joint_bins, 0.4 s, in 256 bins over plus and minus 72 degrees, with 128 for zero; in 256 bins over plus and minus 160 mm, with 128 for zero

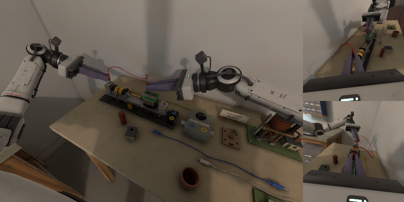R joints 84 20 -86 81 -43 34 -58, 511 169 142, 1 94 -33, 100 -1 0, 10. L joints 41 54 0 65 -73 99 -68, 533 395 126, 36 -82 -44, -92 -40 0, 10. Torso joints 285. Base. Camera 149 29 411, 70 26 -66, 35 -94 0

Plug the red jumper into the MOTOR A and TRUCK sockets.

127 128 128 127 128 128 127 0 127 128 128 128 128 127 127 0 128 128 128 128
